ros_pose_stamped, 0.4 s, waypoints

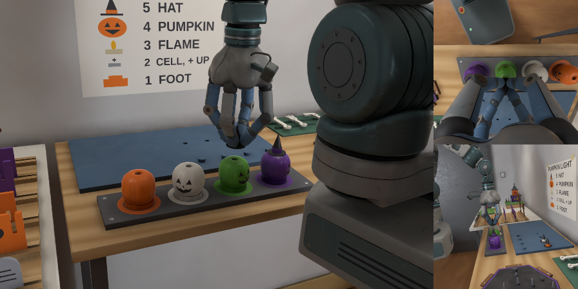R 384 68 116, 0 0 -100, 90 43 0, 14, tips 0 -17 157, 16 0 157, 0 16 157, -17 0 157. Camera -85 557 377, 67 -63 -38, -67 -74 4
pose: {position: {x: 0.3843, y: 0.0679, z: 0.1165}, orientation: {x: -0.535, y: -0.845, z: 0.000, w: 0.001}}
gripper: {position: 0.0137}
thumb: {thumb_x: 0.0000, thumb_y: -0.0166, thumb_z: 0.1572}
index: {index_x: 0.0160, index_y: 0.0000, index_z: 0.1567}
middle: {middle_x: 0.0000, middle_y: 0.0161, middle_z: 0.1571}
ring: {ring_x: -0.0167, ring_y: 0.0000, ring_z: 0.1569}

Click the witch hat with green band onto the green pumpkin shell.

pose: {position: {x: 0.3847, y: 0.0677, z: 0.0925}, orientation: {x: -0.535, y: -0.845, z: 0.000, w: 0.001}}
gripper: {position: 0.0000}
thumb: {thumb_x: 0.0000, thumb_y: -0.0126, thumb_z: 0.1557}
index: {index_x: 0.0093, index_y: 0.0000, index_z: 0.1535}
middle: {middle_x: 0.0000, middle_y: 0.0086, middle_z: 0.1538}
ring: {ring_x: -0.0109, ring_y: 0.0000, ring_z: 0.1543}
